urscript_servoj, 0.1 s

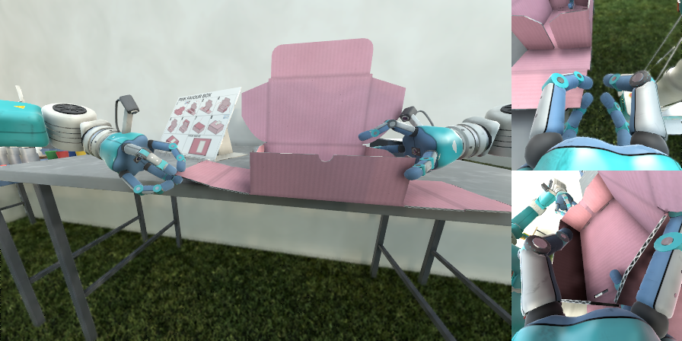R joints 51 52 -35 87 -48 62 -72, 523 -139 54, -1 96 -28, 2 -28 -96, 72, tips 0 -48 123, 100 0 105, 0 37 122, -95 0 108. L joints 42 76 -41 108 -36 52 -126, 433 210 33, 1 -92 -39, -74 -27 62, 25, tips 0 21 119, 17 0 118, 0 -17 118, -17 0 118. Torso joints 262. Base. Head 10 14. Camera 171 17 118, 95 17 -25, 18 -98 0
servoj([0.8973, 0.9101, -0.6173, 1.5252, -0.8356, 1.0743, -1.2530]) # right
rq_move(109) # right
set_thumb([0.000, -0.048, 0.123]) # right
set_index([0.100, 0.000, 0.105]) # right
set_middle([0.000, 0.037, 0.122]) # right
set_ring([-0.095, 0.000, 0.108]) # right
servoj([0.7343, 1.3349, -0.7222, 1.8861, -0.6298, 0.9150, -2.2044]) # left
rq_move(205) # left
set_thumb([0.000, 0.021, 0.119]) # left
set_index([0.017, 0.000, 0.118]) # left
set_middle([0.000, -0.017, 0.118]) # left
set_ring([-0.017, 0.000, 0.118]) # left
set_torso([0.262])
set_base([0.000, 0.000, 0.0000])
set_head([0.1785, 0.2506])

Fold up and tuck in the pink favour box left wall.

servoj([0.8844, 0.8990, -0.6162, 1.5137, -0.8324, 1.0768, -1.2696]) # right
rq_move(78) # right
set_index([0.100, 0.000, 0.104]) # right
set_middle([0.000, 0.053, 0.121]) # right
set_ring([-0.097, 0.000, 0.107]) # right
servoj([0.8526, 1.2407, -0.7521, 1.7262, -0.6745, 0.9946, -2.1743]) # left
rq_move(149) # left
set_thumb([0.000, 0.032, 0.123]) # left
set_index([0.032, 0.000, 0.123]) # left
set_middle([0.000, -0.035, 0.124]) # left
set_ring([-0.032, 0.000, 0.123]) # left
set_base([0.000, 0.000, 0.0003])
